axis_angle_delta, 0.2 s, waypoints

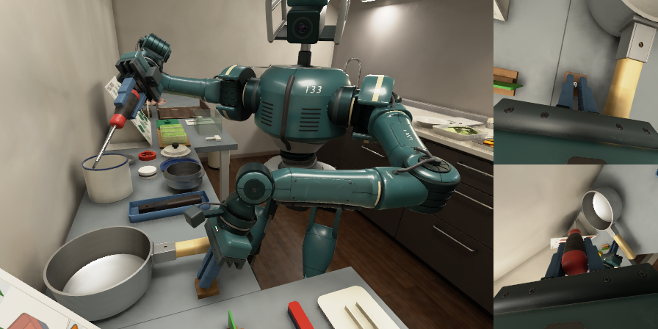R 464 -253 1150, 78 29 -55, -57 0 -82, 29. L 555 10 880, 31 -30 -90, -68 -73 0, 9. Base. Camera 859 244 1280, -82 -41 -40, -47 88 3

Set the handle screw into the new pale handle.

right position: 0.0 0.0 0.0; rotation: 0.22 -0.98 0.04 0.1; gripper: 0.1
left position: 0.0 0.0 0.0; gripper: 0.0
